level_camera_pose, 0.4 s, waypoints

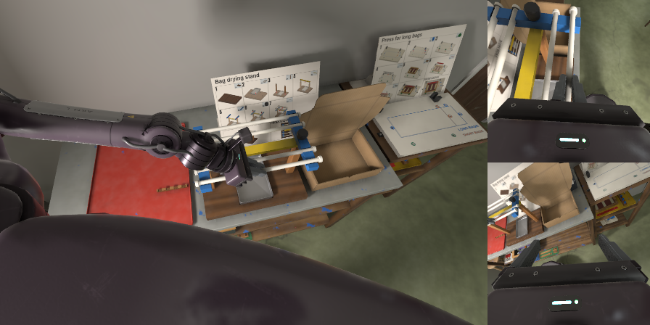R 579 401 33, -21 64 74, 96 26 5, 110. L 45 543 286, 69 71 15, 21 0 -98, 11. Base. Head 17 60. Camera 805, 0 87 50, 100 0 0
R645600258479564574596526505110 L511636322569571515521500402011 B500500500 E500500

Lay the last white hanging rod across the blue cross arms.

L511638321569571515521500402000
